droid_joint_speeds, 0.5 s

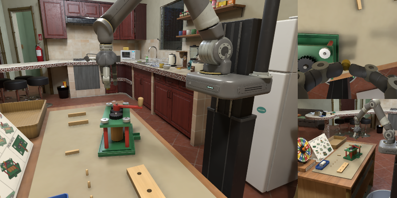R joints 7 26 -27 109 -3 55 57, 497 -262 225, -1 -4 -100, -36 -93 5, 9, tips 0 -20 159, 30 107 171, 0 13 160, -30 95 176. Torso joints 853. Base. Camera 754 646 412, -46 -85 -26, -88 47 0

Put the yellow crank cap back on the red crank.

[-0.45, -0.17, 0.03, 0.22, -0.07, -0.07, 0.51, 1.00, 0.000, 0.001, -0.003, 0.000, -0.003, 0.001, 0.000, 0.000, 0.000, 0.000, 0.000, 0.000, 0.000, 0.000, 0.000, 0.000]
